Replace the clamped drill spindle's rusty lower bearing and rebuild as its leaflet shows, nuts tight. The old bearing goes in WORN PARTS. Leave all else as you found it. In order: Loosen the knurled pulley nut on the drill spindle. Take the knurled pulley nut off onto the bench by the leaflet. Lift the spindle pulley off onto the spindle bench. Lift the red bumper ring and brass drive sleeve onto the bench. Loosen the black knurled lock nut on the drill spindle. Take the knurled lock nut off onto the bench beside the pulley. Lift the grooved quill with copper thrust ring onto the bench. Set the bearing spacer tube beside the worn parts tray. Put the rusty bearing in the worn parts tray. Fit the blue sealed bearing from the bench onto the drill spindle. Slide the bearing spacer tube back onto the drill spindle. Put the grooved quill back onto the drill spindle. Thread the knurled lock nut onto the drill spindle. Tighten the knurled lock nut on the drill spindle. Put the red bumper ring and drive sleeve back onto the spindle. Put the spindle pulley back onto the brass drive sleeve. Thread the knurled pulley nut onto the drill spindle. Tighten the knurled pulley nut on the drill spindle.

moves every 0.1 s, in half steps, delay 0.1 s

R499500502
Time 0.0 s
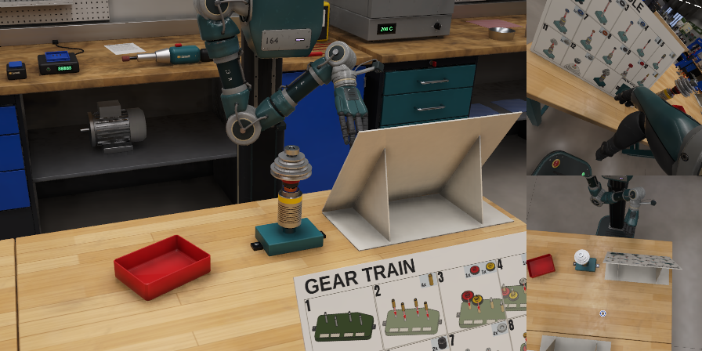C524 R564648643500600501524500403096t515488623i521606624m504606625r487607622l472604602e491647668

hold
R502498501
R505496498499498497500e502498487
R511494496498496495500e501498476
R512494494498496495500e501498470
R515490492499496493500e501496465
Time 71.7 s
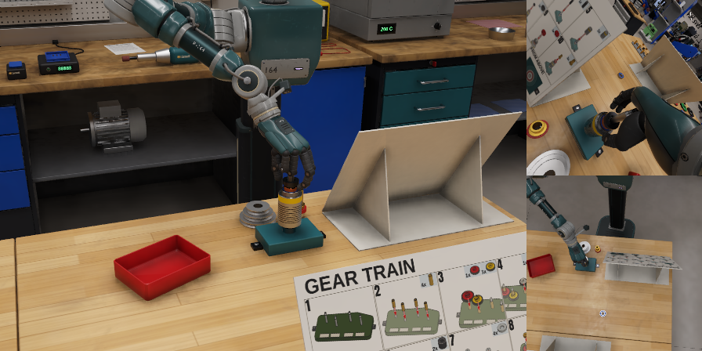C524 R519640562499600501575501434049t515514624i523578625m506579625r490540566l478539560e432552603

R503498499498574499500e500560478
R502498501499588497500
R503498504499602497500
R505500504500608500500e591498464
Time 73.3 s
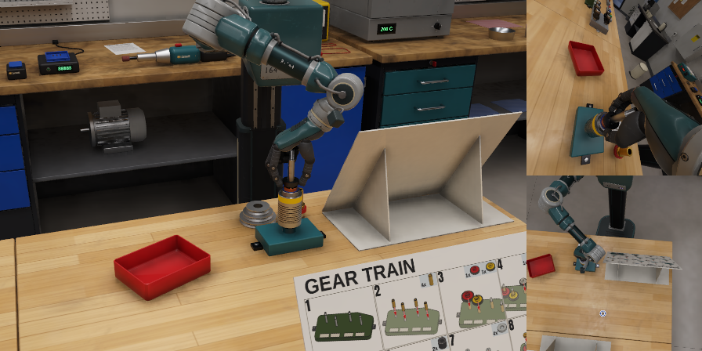C524 R519641561500600500400500508031t515523624i524570625m506569625r490540565l479539559e476562590

R501498503500464500500t502516496i499492498m500493498r500500497l501500497
R501498503500418500500t501515497r500500497e474472507
R501496503499396502500r500500497l500500498
R502496501499392502500r500500497l500500498
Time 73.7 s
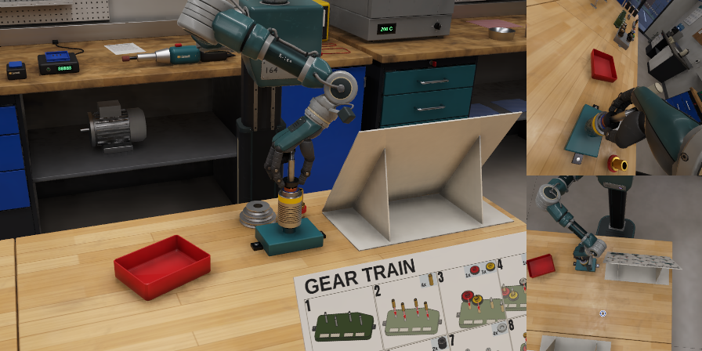C524 R519641561500600500405500469029t515524624i523569625m506568624r490540561l479540556e473559591

R502496501500390500500l500500498e434472512
R502496501500390500500r500501497l500501498
R502496501497392501500e413488518
R504496502497392501500e397514519
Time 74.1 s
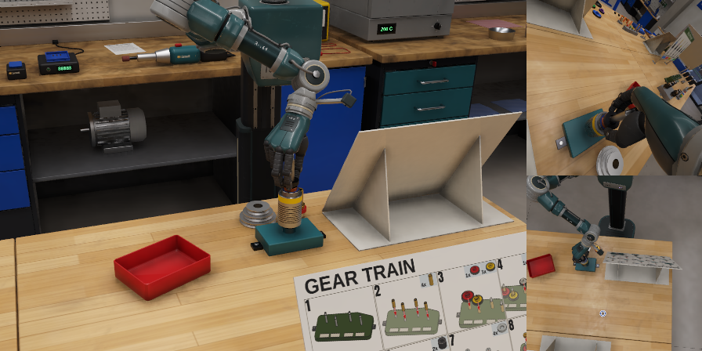C524 R519641561500600501459501409029t515524624i523569625m506568625r490540558l479540553e459553594

R504496502499392502500t501516496r500501499l500501498
R501496503500392500500
R501496503498402499500
R501496503500418500500r499501499e451502523
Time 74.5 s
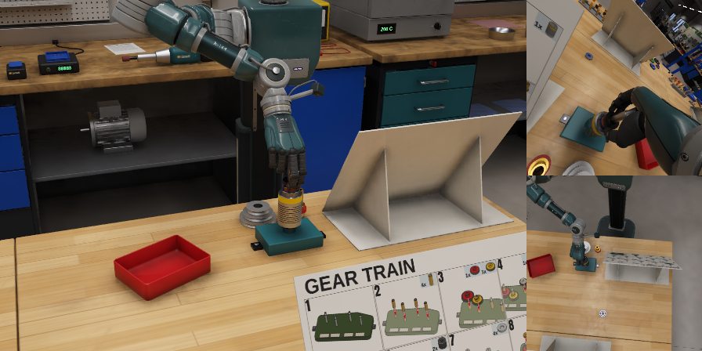C524 R519641561500600501538501407029t515525624i523569625m506568625r490541557l478541551e437557599

R503498504500426500500
R504498502500434500500
R502496501500442500500
R504498502500446500500e479542498
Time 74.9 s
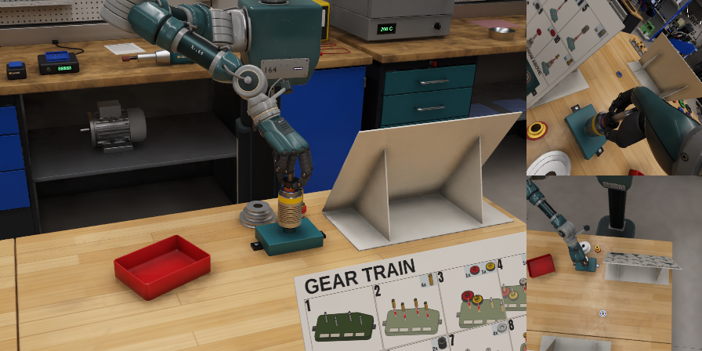C524 R519640561499600500580501440029t515525624i523569625m506568625r490542556l478541551e430556603

R504498502500446500500e470574494
R502498501500440500500e476590490
R503498504500432500500t499516496r500501500e491592487
R503498504500428500500e505592485
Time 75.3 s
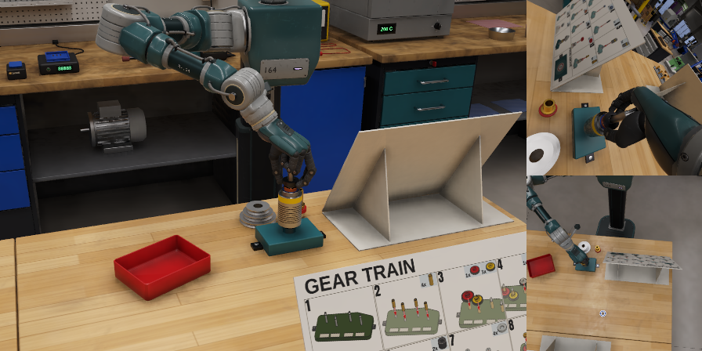C524 R519640561500600500598500479029t516524624i524569625m506568625r490542556l478541551e426569601

R501498503500416500500
R501498503499400502500
R503498504499390502500
R503498504501388503500e596518462
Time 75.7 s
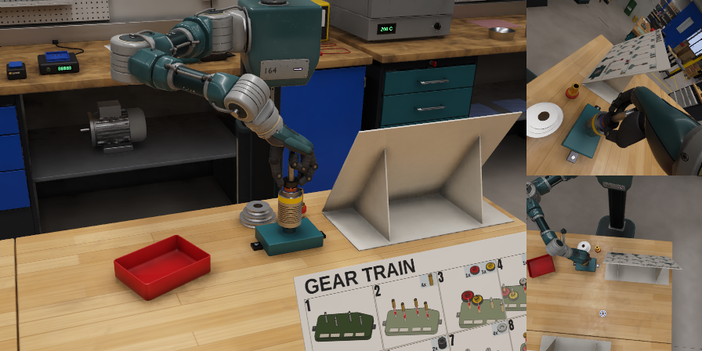C524 R519640561500600499590500544029t515525624i524569625m506568625r490543556l478541551e432584596

R502498505501388503500e606504465
R502498505501388503500e607488472
R502498505501390503500
R502498505498390504500e598488485
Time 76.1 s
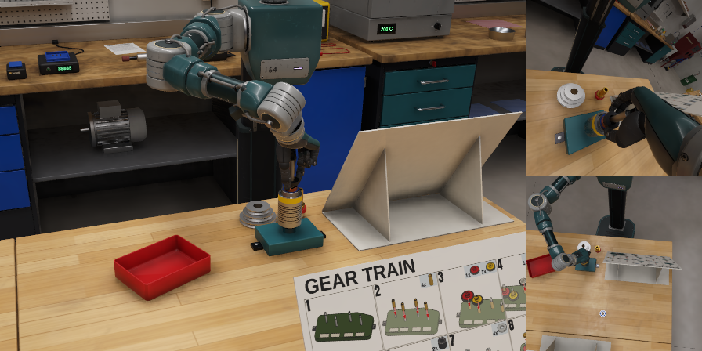C524 R519640561502600500527499596029t515525624i524569625m506568625r490543556l478541551e453585589

R502498505498388504500e588468494
R502498505497390505500t500514497i499493499m500494498e576452499
R502498505497420505500t500506499i500497500m500497500
R502498505498460504500t499500500i500501500m500501500e526480501
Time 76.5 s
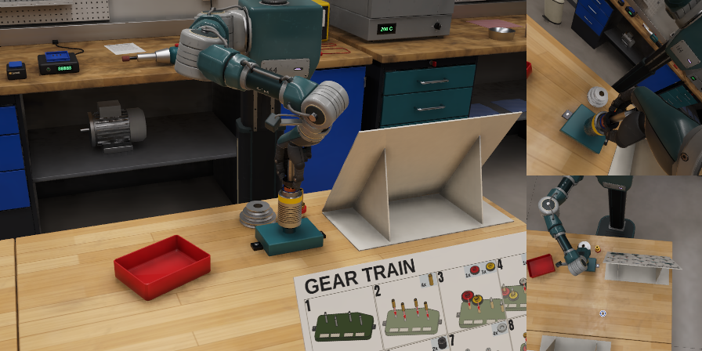C524 R519640561501600500451500587029t515524624i524569625m506568625r490543556l478541551e470579587

R500498504498484504500t499499500
Rt499499500i500502500m500502500
R499498502499500502500t499498500i500502500m500503500
Rt500497500i500504500m500505500
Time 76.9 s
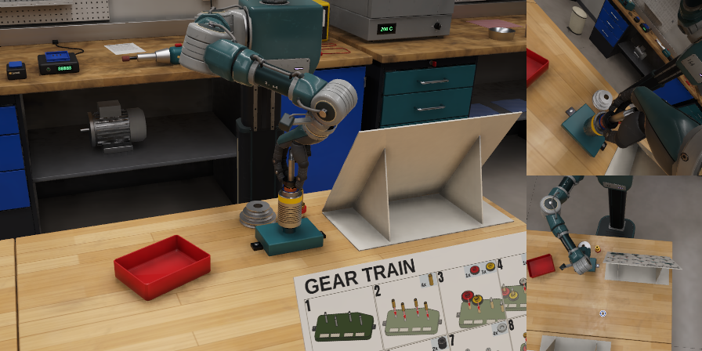C524 R519640561500600500441500581033t515522624i524571625m506570625r490543556l478541551e473576588

Rt500492500i500507500m500508500r500499502l500500503
Rt500494500r500498506l500499503
Rr500499504l501498506
Rm500502500l500499504
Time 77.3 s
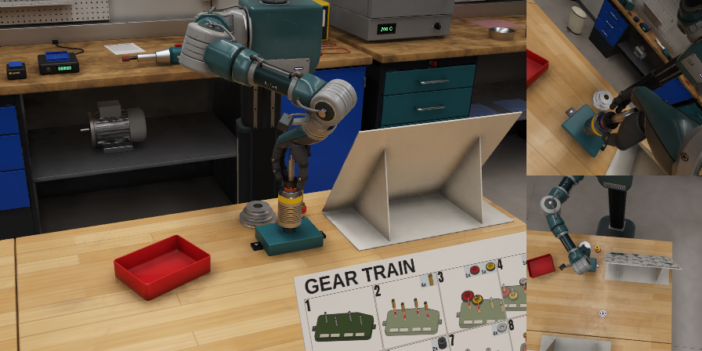C524 R519640561500600500441500581047t515516624i524578625m506577625r490541560l478541554e473576588

R501500503500514500500r500500502l500500503
R501500503500554500500l500500502
R501500503500592500500r500500502
R499500502500608500500r500500502e442512501
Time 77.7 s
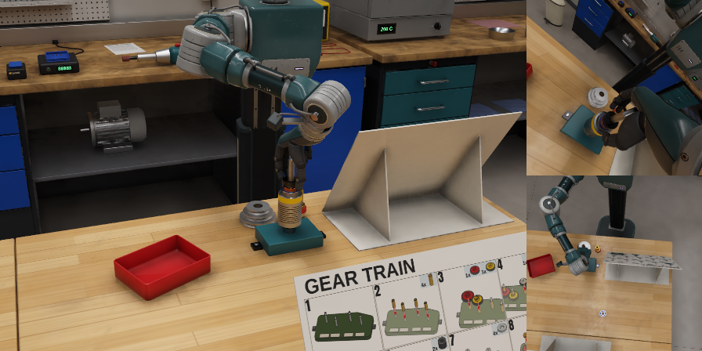C524 R519640561500600500465500594049t515515624i524578625m506579625r490541562l478540558e471577588

R499498502501610498500r500500502l501500501
R501496503499610497500r500500502e410500512
R501498503499612497500l501500501
R501496503499612497500r500499501e400488527
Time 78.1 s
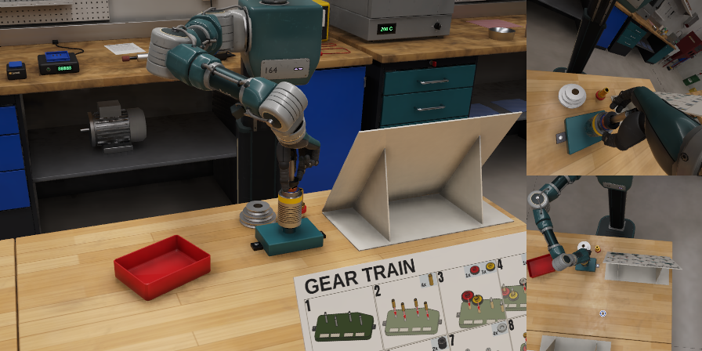C524 R519640561499600500546501589049t515515624i524578625m506579625r490541565l479540559e454579589

R501498503499610497500r500499501
R503498504499610497500e412474539
R503498504499606497500
R503496504499592497500
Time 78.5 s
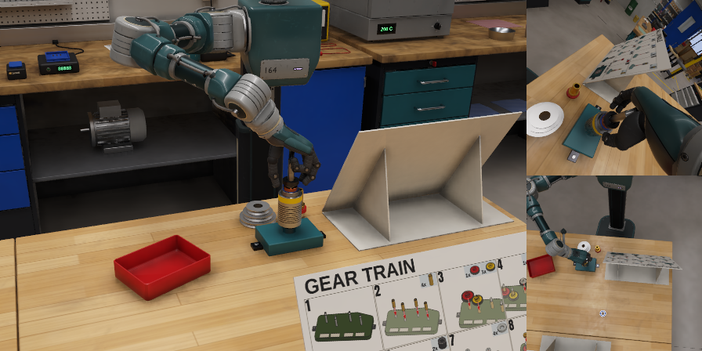C524 R519640561499600500597501526049t515515624i524578625m506579625r490540566l479539559e434574596

R503498504499578497500e477448524
R503500504498570499500
R503498504498560499500
R503498504498550499500
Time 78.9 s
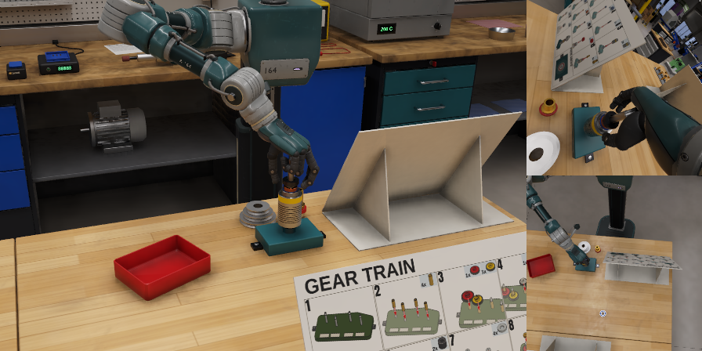C524 R519640561500600500595500468049t515515624i524578625m506579625r490540566l479539559e428562602

R500498504500548500500
R500498504500548500500e516470503
R502500505500552500500e494516495
R501500503501562498500e486546487
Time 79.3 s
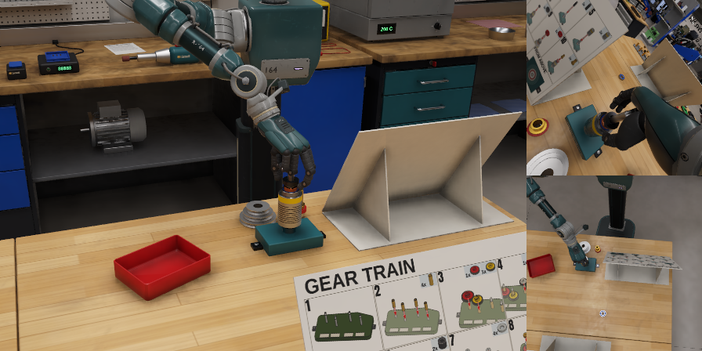C524 R519640562499600500578501437049t515515624i524578625m506579625r490540566l479539559e433551604

R502498501499572497500e494556481
R503498499498582499500
R504498502500596500500
R505498503500606500500
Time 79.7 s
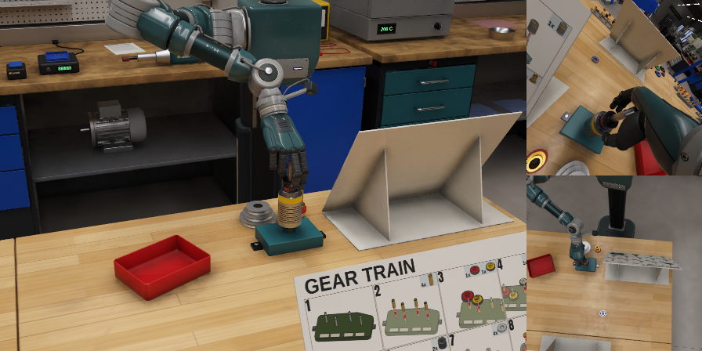C524 R518640561500600500531500405049t515515624i524578625m506579625r490540566l479539559e433560600

R505500504500610500500e596496467
R503502504500610500500
R501500503500610500500e595506477
R500502504502610501500e592506485
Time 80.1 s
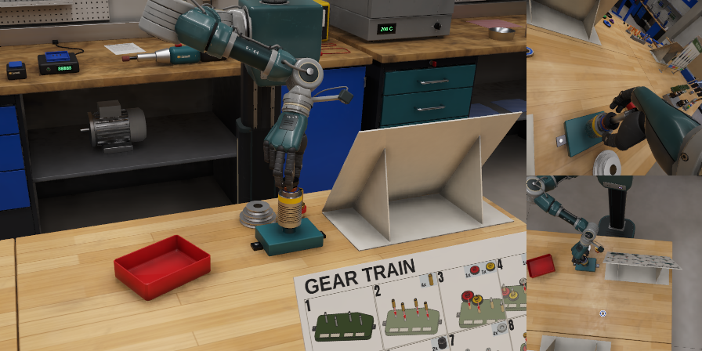C524 R519640561501600500451500413049t515515624i524578625m506579625r490540566l479539559e452560593

R502500505502612501500e583512489
R502500505502612501500t500505500i500495500m500496500e571518492
R502502505503610499500t500511500i500489500m500490500e564512496
R503500504503588499500t500512500i500488500m500489500
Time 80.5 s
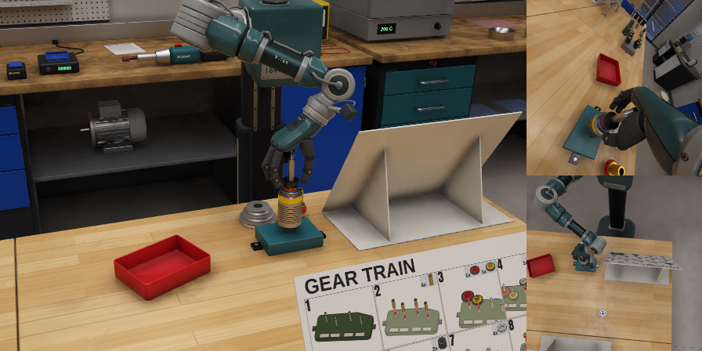C524 R519640561500600499402500478044t515517625i524576625m506577625r490540566l479539559e469562590

R503498504502546501500t500501500i500499500m501500500
Rt501505498i499499499m500499499r500500499l500500499
Rt502512497i499496499m500497499r500500497l500500497
R501500503t502517496i499492498m499493498
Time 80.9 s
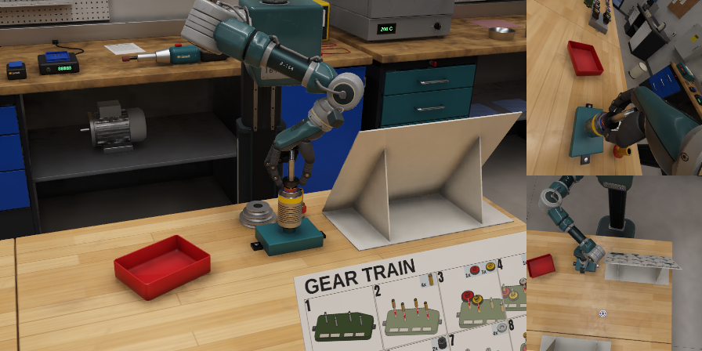C524 R519640561500600500400500509033t514523624i524570625m506571625r490540565l479539559e475564590

R499500502500478500500r500500497
R499498502498436499500t501516496i499491498m500494498r500500497l501501498e479476506
R499498502498404499500t501514497i499493499m500496499l501501498
R501498503499392502500t501515496i499492498m500495499r500500497l501501498e453468510
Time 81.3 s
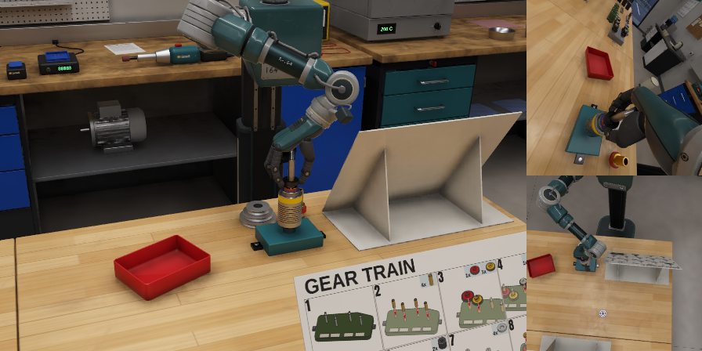C524 R519640561500600500403500477029t515525624i524569625m506568624r490540561l479540556e472562590

R502498501499390502500t501516496r500501497l500500498
R502496501499390502500l500500498e429478514
R502496501499392502500r500501497l500500498
R502496501500392500500e409492523
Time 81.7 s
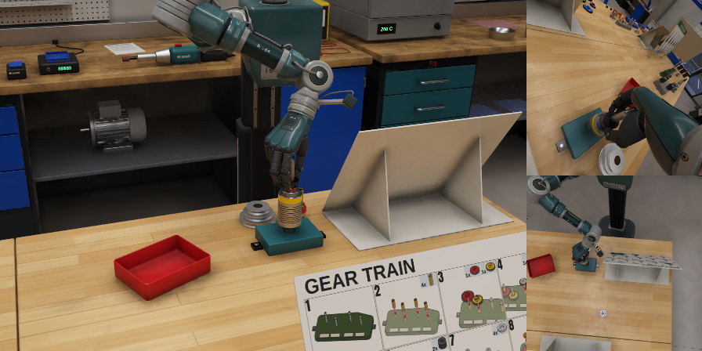C524 R519640561500600500452500413029t514525624i523569625m506568624r490541558l479541553e459556593

R502496501500390500500
R504496502500390500500r500501499l500501499e391530527
R504496502498398499500
R502496501498412499500
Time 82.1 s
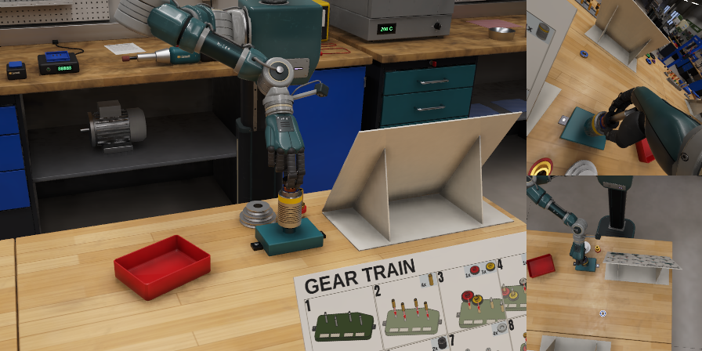C524 R519640561499600501531501405029t514525624i523569625m506568625r490541557l478541552e438557598

R503498504500424500500i499491498r499502499
R503498504500430500500
R504498502500438500500t501513497i499492498
R504498502500442500500t501510498i500494499m501496499e484526501
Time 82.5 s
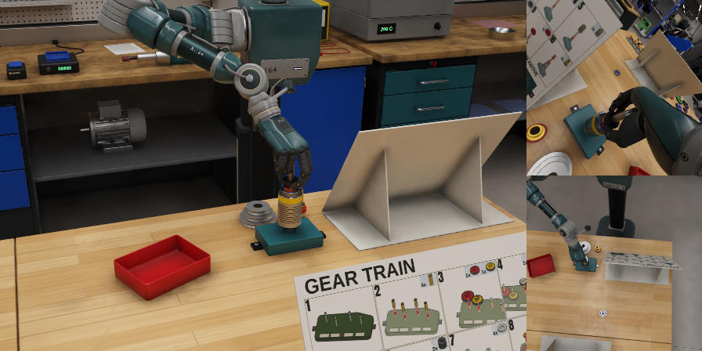C524 R519640561499600500578501437029t514525624i523570625m506569625r490543556l478542551e429559602

R504498502500444500500e478560496
R502498501500440500500m500497499e479582492
R503498504500430500500t501513497i499494499m500497499e493592488
R503498504500424500500t501512498e508592484
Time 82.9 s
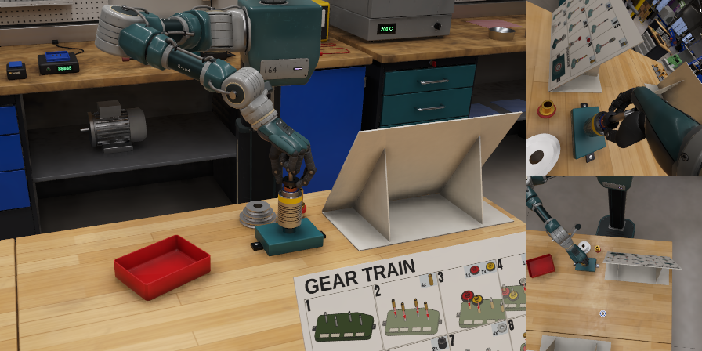C524 R519640561500600500597500476030t514524624i524569625m506568625r490543556l478542551e425570602

R503498504500414500500t501513497
R502500505499402502500t501514497i499493499m500496499
R502500505499392502500t501515496i499491498m500495498
R502498505502390501500t501516496m500494498
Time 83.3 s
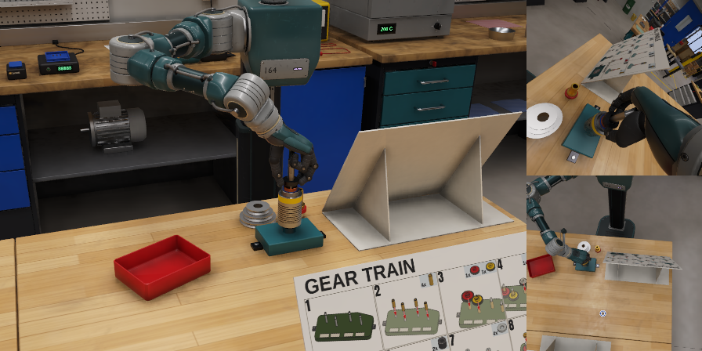C524 R519640561500600499590500543030t514525624i523570625m506569625r490543556l478542551e432584597

R502500505501390503500t501518496i499490498m500493498e604502464
R502500505499388502500e611486469
R501498507498388504500
R501500507498390504500e596486485
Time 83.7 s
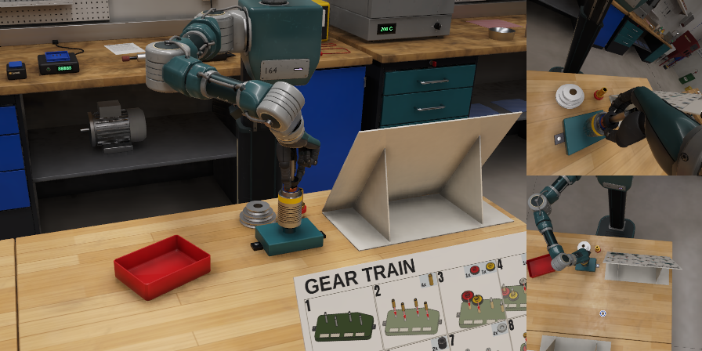C524 R519640561501600500529499596029t514524625i523569626m506568625r490543556l478542551e452586589

R502500505498390504500e589462494
R500498504498390504500t502518495i499492498m500495498e576448499
R500498504498416504500t500509498i500496499m500498499
R501498503498456504500t499500500i499500500m500501500
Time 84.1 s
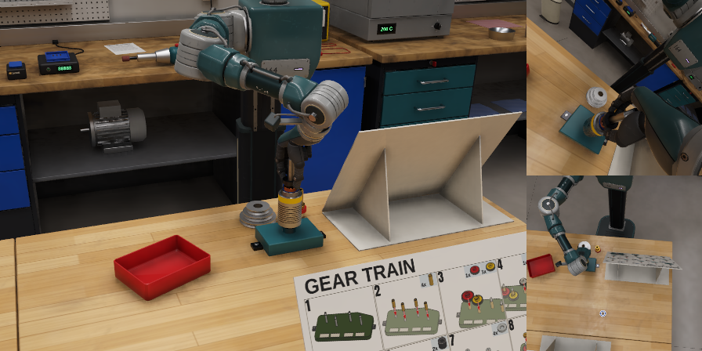C524 R519640561501600501452500587029t515524625i524568626m506567624r490543556l478542551e470579587

R499500502496484503500t498499500i500501500
R499500502t498498500i500501500m500502500
Rt499498500i500502500m500503500
Rt499497500i500503500m500504500
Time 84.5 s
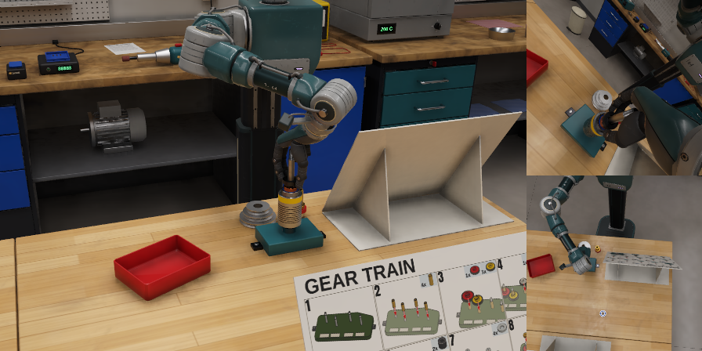C524 R519640562500600500441500581033t514521625i524570626m506569624r490543556l478542551e472577588

Rt500493500i500508500m500509501r500499502l500499503
Rr500498506
Rr500498504l501498506
Rt501499500i500502500m500502500r500498506
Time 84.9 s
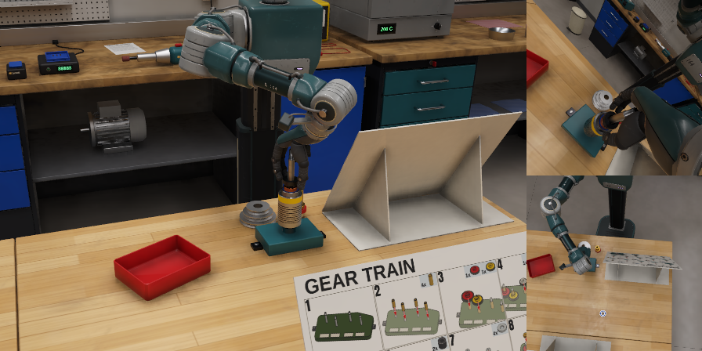C524 R519640561500600500441500581047t514515625i524577626m506577625r490542559l478541554e472577588

Rm500501500r500499505l500500503
R501498503500528500500r500499505l500500502
R501498503500574500500r500500502l500500502e473510500
R497500501501602498500r500500501
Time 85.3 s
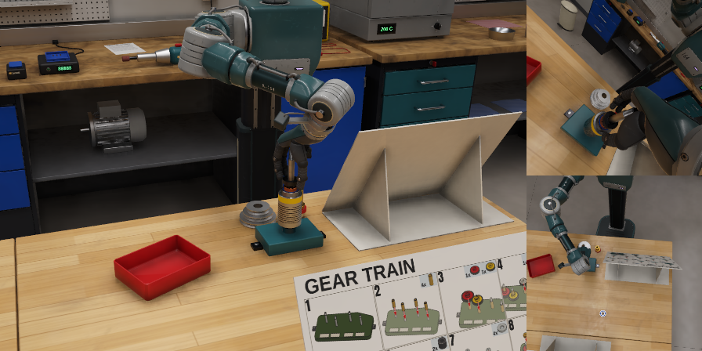C524 R519640561500600500455500589049t515515625i524578626m506578625r490540565l478540558e471578587

R497500501501610498500e432510503
R499498502501610498500
R501496503498610499500e409502514
R503498504498612499500
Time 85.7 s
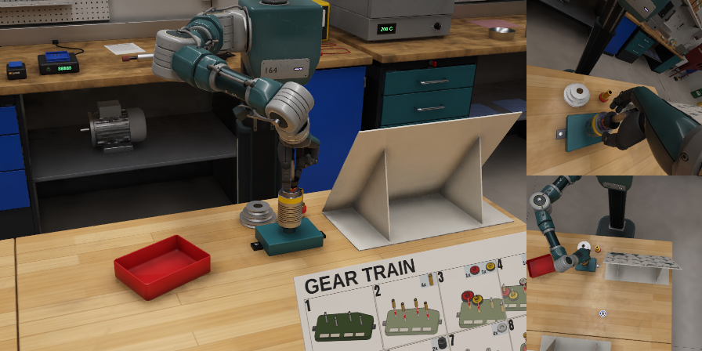C524 R519640561500600500535500594049t515515625i524578626m506578625r490540566l478540559e457579588

R504498502499612497500e400488532
R502498501499610497500
R501498503499610497500e416474539
R501498503499600497500
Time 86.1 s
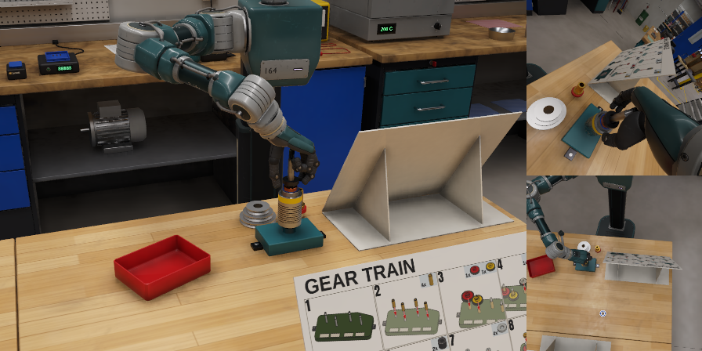C524 R519640561499600500593501537049t515515625i524579626m506578625r490540566l478540559e436577595

R503496504499584497500e464446529
R503498504499574497500
R503498504498566499500e503430517
R502498505498558499500
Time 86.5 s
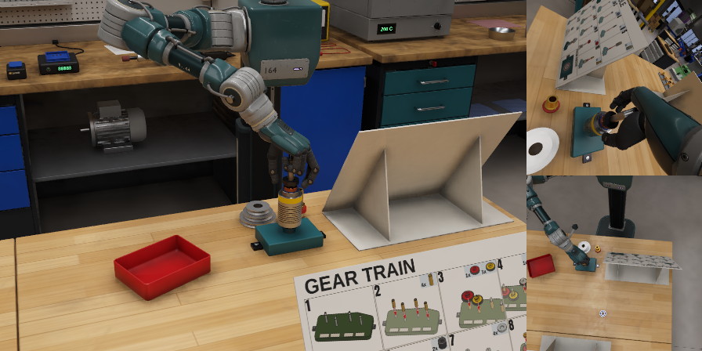C524 R519640561499600500597501475049t515515625i524579626m506578625r490540566l478540559e428566601

R503498504498550499500
R500498504500548500500e522458506
R500498504500550500500e506492501
R503500504501558498500e493528492
